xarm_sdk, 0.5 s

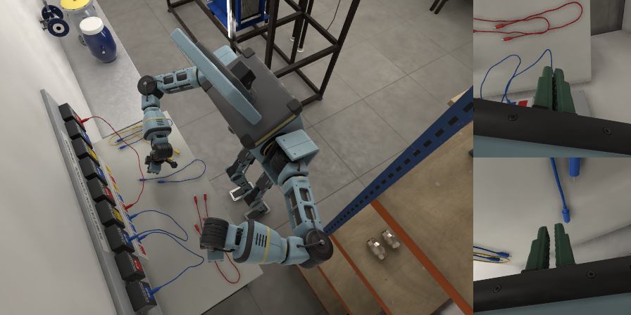R 516 -176 852, 45 -24 -86, 46 89 -1, 9. L 428 382 1140, 7 -4 -100, 43 91 0, 3. Base. Camera 452 580 2128, -24 -41 -88, -86 51 -1
right.set_servo_cartesian([516.1, -176.0, 851.6, -179.4, 30.9, 152.8])
right.set_gripper_position(70)
left.set_servo_cartesian([428.1, 382.3, 1140.3, -179.7, 4.3, 154.9])
left.set_gripper_position(21)
base.move(0.0, 0.0, 0.0)

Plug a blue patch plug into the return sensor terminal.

right.set_servo_cartesian([563.6, -172.3, 839.0, -179.6, 30.7, 152.9])
right.set_gripper_position(188)
left.set_servo_cartesian([428.2, 382.2, 1139.8, -179.7, 4.3, 154.9])
left.set_gripper_position(49)
base.move(0.1, 0.0, 0.0)
